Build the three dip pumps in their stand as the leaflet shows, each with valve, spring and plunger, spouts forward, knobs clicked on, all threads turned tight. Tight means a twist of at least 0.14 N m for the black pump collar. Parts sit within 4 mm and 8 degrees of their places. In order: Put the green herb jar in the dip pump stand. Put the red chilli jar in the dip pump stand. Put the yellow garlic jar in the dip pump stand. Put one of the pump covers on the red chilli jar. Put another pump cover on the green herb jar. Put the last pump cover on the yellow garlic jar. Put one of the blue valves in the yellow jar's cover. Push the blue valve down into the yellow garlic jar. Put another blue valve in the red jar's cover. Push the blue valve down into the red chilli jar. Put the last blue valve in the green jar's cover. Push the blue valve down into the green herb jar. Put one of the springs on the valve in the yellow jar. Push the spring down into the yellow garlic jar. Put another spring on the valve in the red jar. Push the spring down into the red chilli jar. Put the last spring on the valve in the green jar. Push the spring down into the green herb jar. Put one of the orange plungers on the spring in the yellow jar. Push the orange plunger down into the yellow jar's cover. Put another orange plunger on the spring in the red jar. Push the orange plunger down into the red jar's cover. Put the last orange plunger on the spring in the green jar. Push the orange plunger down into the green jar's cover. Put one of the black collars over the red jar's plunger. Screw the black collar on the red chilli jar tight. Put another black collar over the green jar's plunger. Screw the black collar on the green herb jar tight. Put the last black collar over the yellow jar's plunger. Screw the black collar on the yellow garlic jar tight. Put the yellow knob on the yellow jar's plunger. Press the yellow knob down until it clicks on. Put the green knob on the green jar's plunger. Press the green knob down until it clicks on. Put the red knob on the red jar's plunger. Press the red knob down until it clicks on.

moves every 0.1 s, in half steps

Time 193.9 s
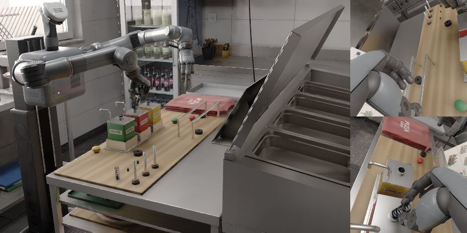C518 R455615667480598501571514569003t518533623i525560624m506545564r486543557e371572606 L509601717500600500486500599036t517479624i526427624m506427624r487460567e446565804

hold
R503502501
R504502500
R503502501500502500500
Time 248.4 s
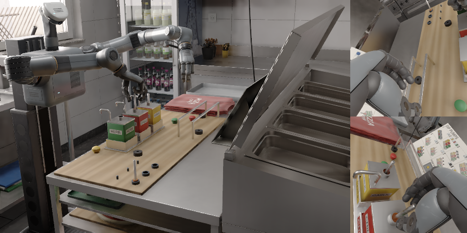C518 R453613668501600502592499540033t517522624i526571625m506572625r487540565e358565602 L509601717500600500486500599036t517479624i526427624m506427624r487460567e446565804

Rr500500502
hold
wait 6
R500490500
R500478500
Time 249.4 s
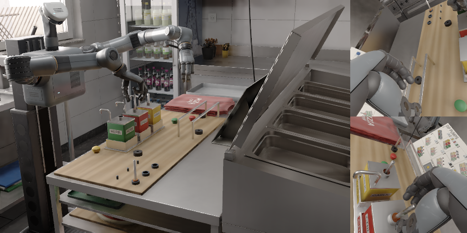C518 R453612668500600502592499540036t517520624i526573625m506573625r487540567e358565602 L509601717500600500486500599036t517479624i526427624m506427624r487460567e446565804

R498470501e498482504
R498468501e499480505
R497466499
R495468496
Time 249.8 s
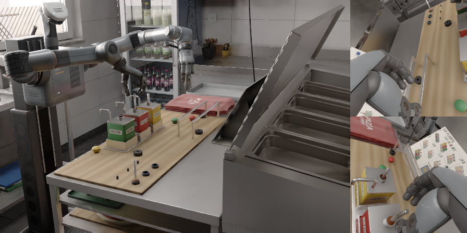C518 R452605668501600502592499540036t517520624i526573625m506574625r487540567e357561603 L509601718500600500486500599036t517479624i526427624m506427624r487460567e446565804

R491476489498500501500
R485486481
R480494477496500500500
R478496478
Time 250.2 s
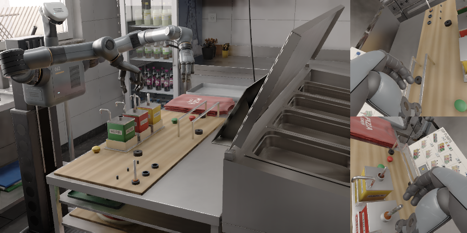C518 R449602665500600501592500539036t517520624i526573625m506574625r487540567e353560602 L509601717500600500486500599036t517479624i526427624m506427624r487460567e446565804

R486498487
R495500496
hold
hold
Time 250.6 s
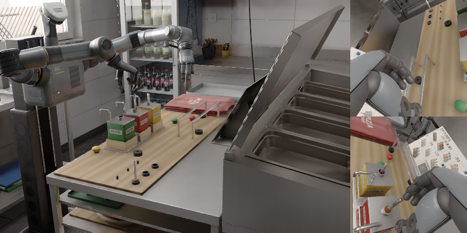C518 R448602663500600500592500539036t517520624i526573625m506574625r487540567e351560602 L509601717500600500486500599036t517479624i526427624m506427624r487460567e446565804

hold
R498508501
R497518502
R497522499
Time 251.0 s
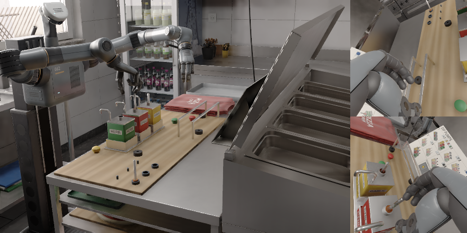C518 R447603663500600500592500540036t517520624i526573625m506574625r487540567e351560602 L509601717500600500486500599036t517479624i526427624m506427624r487460567e446565804

R498522497
R496526498
R496534498
R500540496
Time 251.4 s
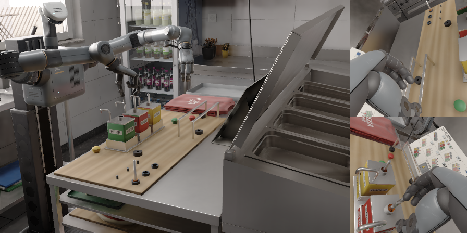C518 R447606663502600500592498540036t517520624i526572624m506574625r487540567e350562601 L509601718500600500486500599036t517479624i526427624m506427624r487460567e446565804

R500542496
R500542496i500502501
R498538497
R498528497i500503501
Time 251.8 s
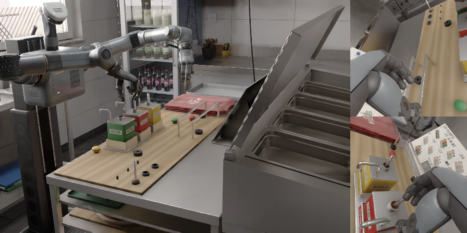C518 R447611663502600501592498540036t517520624i526572624m506574625r487540567e350564601 L509601718500600500486500599036t517479624i526427624m506427624r487460567e446565804

R498522497
hold
hold
R501512497
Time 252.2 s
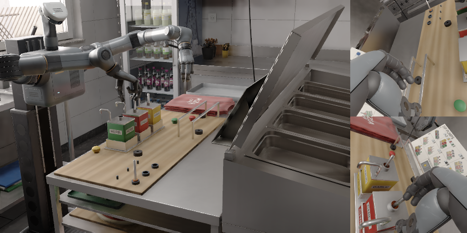C518 R447611663503600501592497540036t517520624i526573624m506574625r487540567e350564601 L509601718500600500486500599036t517479624i526427624m506427624r487460567e446565804

R503502501
R504492502e510488506
R504484502
R502484503
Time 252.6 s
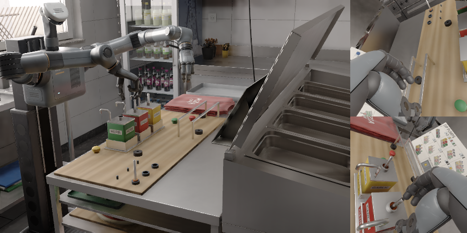C518 R448609663500600500592500539037t517520624i526575625m506574625r487540567e351562601 L509601717500600500486500599036t517479624i526427624m506427624r487460567e446566804

Ri500499500
hold
hold
hold
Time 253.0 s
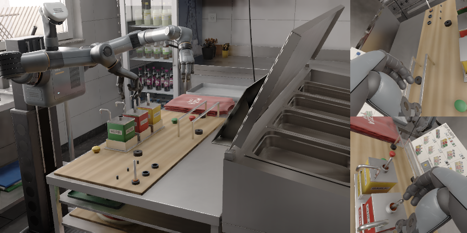C518 R448608664500600500592500539037t517520624i526574625m506574625r487540567e351562602 L509601717500600500486500599036t517479624i526427624m506427624r487460567e446565804

hold
R500484496500502500500t500502500i500497500m500497500
R499470487500504500500t500505499i500496499m500497499r500500499
R505474456500506500500t500503500m500497500r500500499
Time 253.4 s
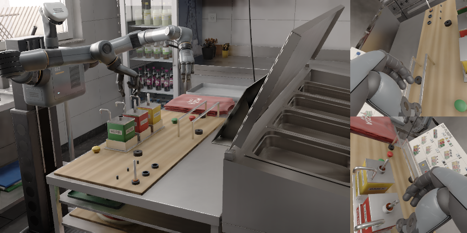C518 R448605661500600500593500538031t517523623i526571625m506571625r487540566e350561602 L509601718500600500486500599036t517479624i526427624m506427624r487460567e446565804

R509486423500508500500i500497499m500499499r500500499
R511496403500508500500t500504499i500497499m500498499r500500499
R513498398500510500500t500501500i500501500m500499500r500500501
R513500398500510500500t500504499i500500501m500498500r500501500
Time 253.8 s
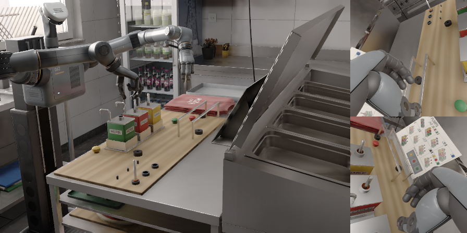C518 R450603641500600500595500531027t517525623i526569624m506569624r487540566e344562601 L509601717500600500486500599036t517479624i526427624m506427624r487460567e446565804

R512502401498508501500t500505499i500499500m500497500r500500497e483498498
R512506401498508501500t500499500i500501500m500500501r500500501
R512510401500510500500t500503500i500498500m500498500r500499500
R511518399500510500500t500497501i500500501m500501500r500500502
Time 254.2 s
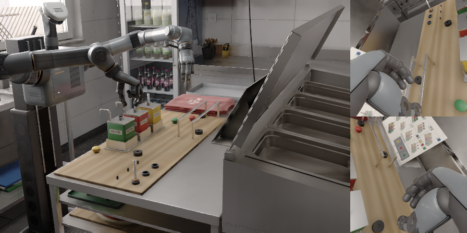C518 R453605619500600500597500525024t517528623i525569624m506568625r487540566e341563600 L509601718500600500486500599036t517479624i526427624m506427624r487460567e446565804

R512522401497510499500r500500501
R511530403497510499500m500501500
R511532406500510500500
R511532406500508500500
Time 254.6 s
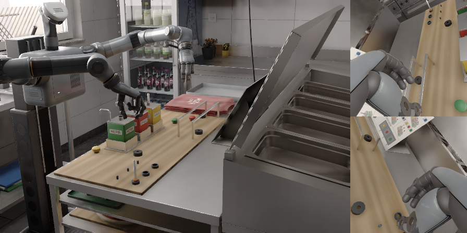C518 R456611598500600500598500518026t517526624i525568625m506568624r487540567e343566599 L509601717500600500486500599036t517479624i526427624m506427624r487460567e446565804

R512532405499508498500e521512500
R512532405499510498500
R511530403498510501500
R511532406498510501500
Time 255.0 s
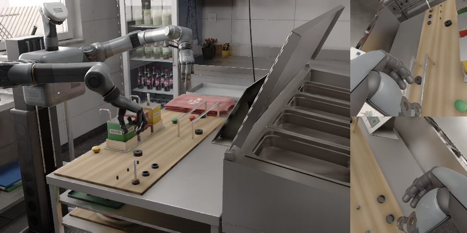C518 R458618577499600500599501512026t517526624i525568625m506568624r487540567e349570599 L509601717500600500486500599036t517479624i526427624m506427624r487460567e446565804

R512534408499510498500
R511536411499508498500
R508540422498508501500
R505542456
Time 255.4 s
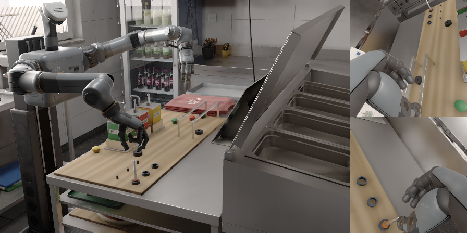C518 R460627559499600500600501506026t517526624i525568625m506568624r487540567e360576601 L509601717500600500486500599036t517479624i526427624m506427624r487460567e446565804

R501538486
R499522498499500498500
hold
hold
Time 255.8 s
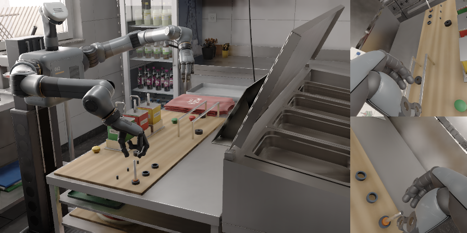C518 R460631559500600500600500506026t517526624i525568625m506568624r487540567e361579601 L509601717500600500486500599036t517479624i526427624m506427624r487460567e446565804

hold
R501512502e504494500
R501524502e504502500
R501528502
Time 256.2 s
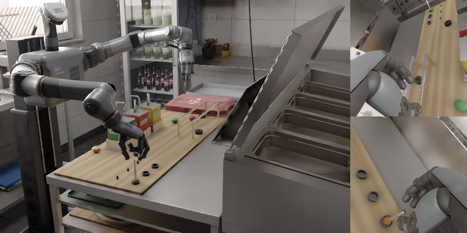C518 R461634559500600500600500506026t517526624i525568625m506568624r487540567e361579601 L509601718500600500486500599036t517479624i526427624m506427624r487460567e446566804

R500532500
R500532500
R500530500
R500524500
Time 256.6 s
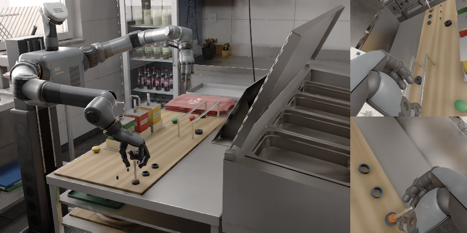C518 R461641559500600500600500506026t517526624i525568625m506568624r487540567e362582601 L509601717500600500486500599036t517479624i526427624m506427624r487460567e446565804

R500518500
hold
hold
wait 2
Rt500503500i500495499m500498500
